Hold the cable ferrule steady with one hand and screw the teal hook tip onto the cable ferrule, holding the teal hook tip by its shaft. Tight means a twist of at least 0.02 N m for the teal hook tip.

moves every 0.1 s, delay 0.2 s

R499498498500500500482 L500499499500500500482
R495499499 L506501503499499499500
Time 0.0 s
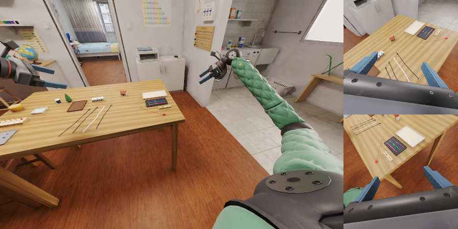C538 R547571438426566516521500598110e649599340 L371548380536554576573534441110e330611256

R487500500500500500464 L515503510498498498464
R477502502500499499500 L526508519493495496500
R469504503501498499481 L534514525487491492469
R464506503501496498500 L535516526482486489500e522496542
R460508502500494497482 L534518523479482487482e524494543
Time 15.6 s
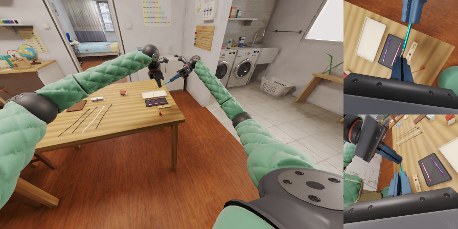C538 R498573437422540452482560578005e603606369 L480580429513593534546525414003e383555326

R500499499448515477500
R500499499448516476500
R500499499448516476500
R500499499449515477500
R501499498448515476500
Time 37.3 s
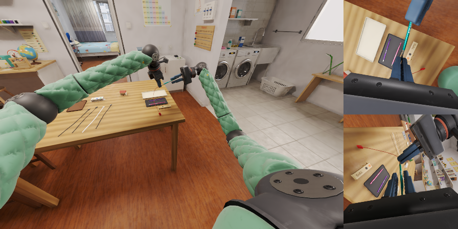C538 R499573436406526479475403493015e593634356 L480579429513593534545525414003e383555326

hold
R500498498500500500500
hold
R499498499500500500491
hold
hold
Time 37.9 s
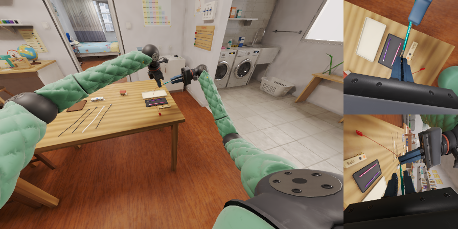C538 R499574436405523478481404479015e591636356 L480579429513593534546525414003e383555326

R500498499500500500497
hold
hold
R499498498496502498506
R499497498481506491500
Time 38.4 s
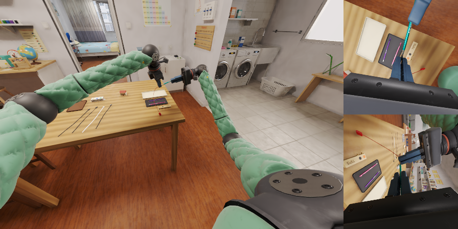C538 R499574436405523478481404480005e591635356 L480579429513593534546525414003e383555326

R500497499466510484500
R500497499457513481500
R499497499453514479500
R499497499452514478500e506474514
R499497500451515478500
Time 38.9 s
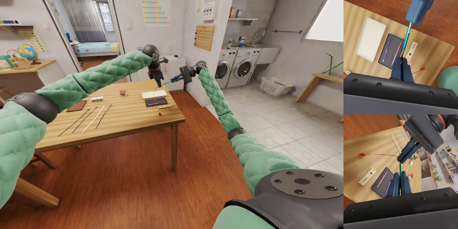C538 R498573436410536476457421543005e600625360 L480580429513593534546525414003e383555326

R499498500451515478500
R499498500450515477500
R499498500449516476500
R499498499448516476500
R499498499448516476500
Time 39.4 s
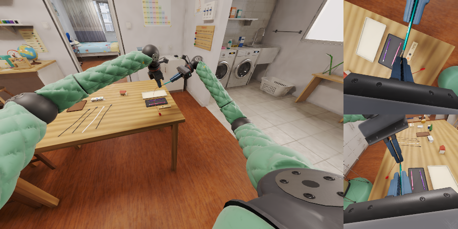C538 R498573437419543461462512592005e602611367 L480580429513593534546525414003e383555326

R499498500448515476500e493489508
R500499500448515476500
R500499499448516476500
R500499499449516476500
R500499499450515477500
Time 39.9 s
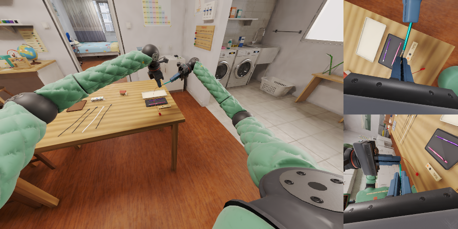C538 R498573437422531445510592537005e604604369 L480579429513593534545525414003e383555326

R500499498448515476500
R500499498448515476500
R501499498448515476500
R501499498449515476500
R501499498452515478500
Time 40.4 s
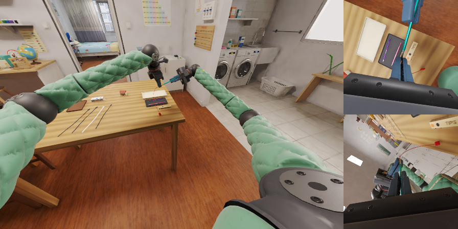C538 R498574437416512447546567442005e614601366 L480579429513593533545524414003e383555326

R500499498457513480510
R500499498473508487500
R500499498489503494500
hold
R500498499502499501500
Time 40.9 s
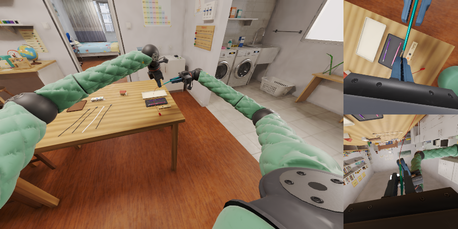C538 R498574437409507458542505409015e624595362 L480579429513593534545525414003e383555326

R500498499515496507500
R499498499531491514500
R498498499544487519500
R498497500550485522500
R499497499551485523500
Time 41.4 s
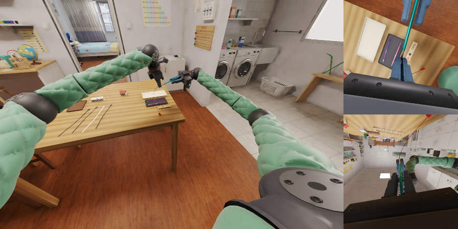C538 R498574437414509451547548426015e617599365 L480579429513593534546525414003e383555326

R499497499552485524500e467513511
R499496499552485523500
R498497498552485523500
R499497498552484523500
R500497498552484523500
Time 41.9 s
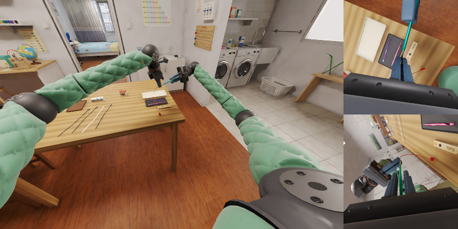C538 R498574438421527444521596517015e605604369 L480580429513593534546525414003e383555326

R500496498551485523500
R500497497553485524500
R500498497552485523500
R500498497552485523500
R500498497552484524500e493522492
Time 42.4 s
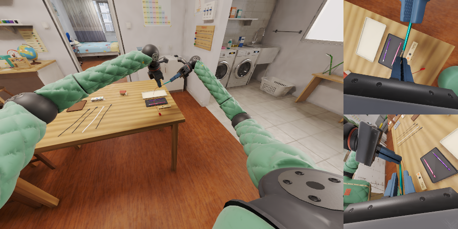C538 R498573437420543457471536589015e602609368 L480579429513593534546525414003e383555326

R500498498552484523500
R499499498552485523500
R500499497549485522500
R500499497548485522500e484529489
R500499498548486522500
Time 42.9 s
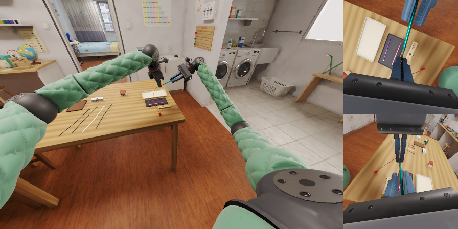C538 R498573436412539475454436561015e601622362 L480580429513593534545525414003e383555326

R500500499546486521500
R500499499543487519500
R499499498532491514500
R499499498516496507500
hold
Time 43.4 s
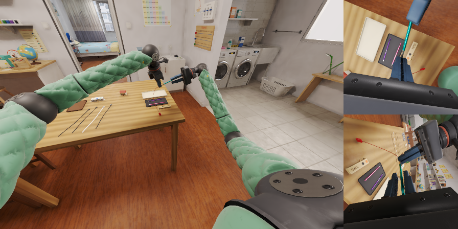C538 R499574436405524479479404483015e593635356 L480579429513593534546525414003e383555326

hold
R500498499500500500491
hold
hold
R500498498500500500497
Re493501502
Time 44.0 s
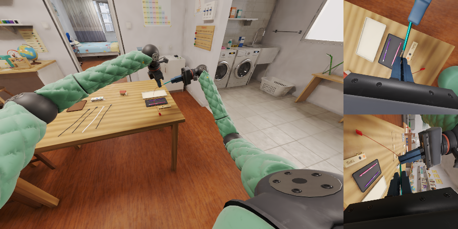C538 R499574436405523479482404479005e592635356 L480579429513593534546525414003e383555326

hold
R499498499497500498506
R499497499482505492500
R499497498466510485500
R500497498458512481500
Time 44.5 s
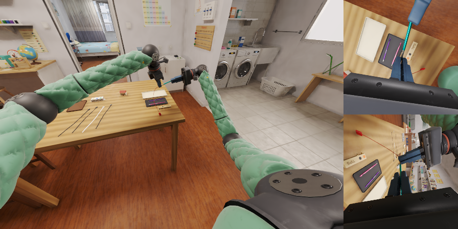C538 R499574436405524479479403485005e593634356 L480579429513593534546525414003e383555326

R499497499455513480500e510475513
R499497499452514478500
R499497500451514478500
R499497500450515477500
R499498500449516477500e497477514
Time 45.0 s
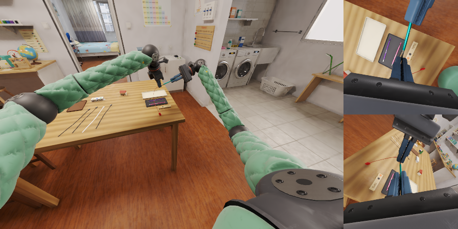C538 R498573437412540473453440565005e601620363 L480580429513593534545525414003e383555326

R499498499448516476500
R499498499448516476500
R499498500449515476500
R499499500449515476500
R500499499448516476500
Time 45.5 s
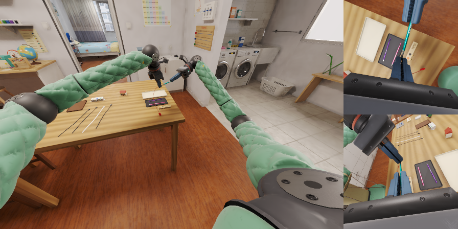C538 R498573437421542455473541587005e602608369 L480580429513593534545525414003e383555326

R500499499448516476500
R500499499449515477500
R500499499448515476500e504499499
R500499498450515477500
R500499498448516476500
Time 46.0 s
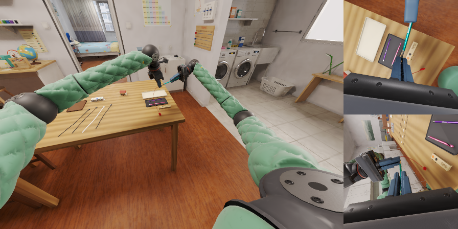C538 R498574437421525443523597511005e606604369 L480580429513593534546525414003e383555326

R501499498449515476500
R501499498449515476500
R500500498451514478500
R500499498457513480510
R500499498471509486500
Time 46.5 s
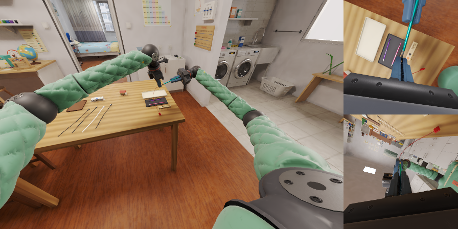C538 R498574437413509452547543423005e619599364 L480579429513593533545524414003e383555326

R501499498488503494500
hold
R499498499501500500500 L499499499
R499497499513496506500
R499497499530491514500
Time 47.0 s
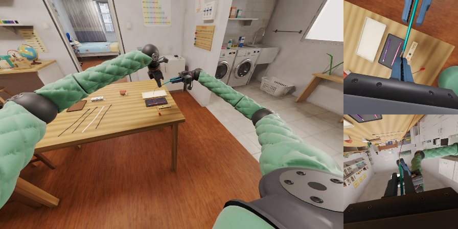C538 R498574437410507458542505410015e624596362 L480579429513593534545525414003e383555326

R498499499543487519500
R499498500549486522500
R499497499551485523500
R499497499552485523500
R499496499552485523500
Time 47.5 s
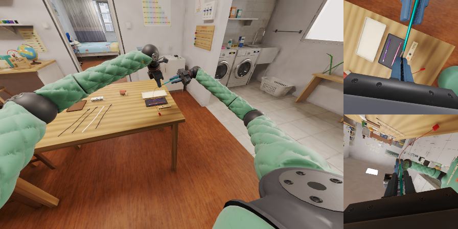C538 R498574437416513447545571446015e611602367 L480579429513593534546525414003e383555326

R499496498553484523500
R499497498552484523500
R499497498552485524500
R500497498552485524500
R500497497552484523500
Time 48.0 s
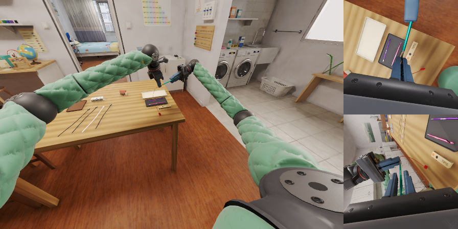C538 R498573438423532446507590544015e603605369 L480579429513593534546525414003e383555326

R499497497552484523500e491516496
R500498498551485523500
R500498498552485524500
R500498497551485523500
R500499497552484523500
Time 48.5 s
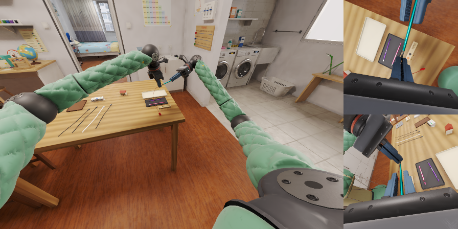C538 R498573437418544462461507592015e602613366 L480579429513593534546525414003e383555326

R500499498550485522500e488528488
R500499498549485523500
R500499498547486522500
R500499498546487520500
R500500498544487520500e476525492
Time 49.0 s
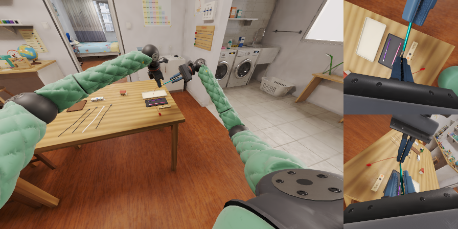C538 R499573437409535477459418539015e598628359 L480580429513593534545525414003e383555326

R499499498534489515500
R499499499517495507500
hold
R500498498
hold
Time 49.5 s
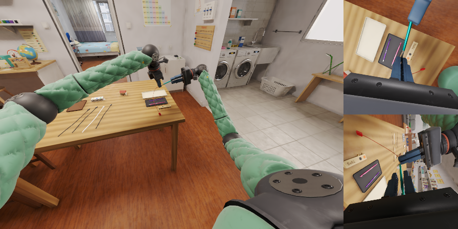C538 R499573436405523479481404479015e591636356 L480580429513593534546525414003e383555326

R499498499500500500491
R499498499
hold
R500498498500500500497
hold
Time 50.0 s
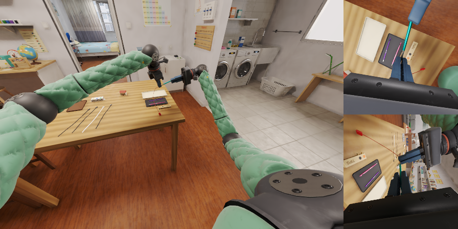C538 R499573436405523479481404479005e591636356 L480579429513593534546525414003e383555326

hold
R499498499492502497506
R499497499476507489500
R499497498462511483500
R499497498456513480500e512477511
